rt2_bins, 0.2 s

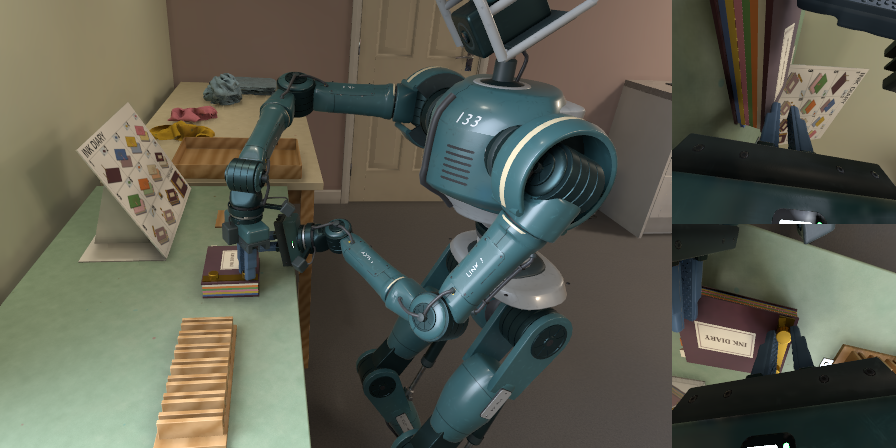R 493 -70 57, 2 -1 -100, -33 94 -2, 19. L 474 -188 56, 90 -39 -20, 19 -8 98, 11. Base. Camera 572 801 604, -26 -86 -45, -96 26 5

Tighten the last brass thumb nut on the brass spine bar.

0 128 128 128 129 128 43 232 128 128 128 128 128 128 226 128 128 128
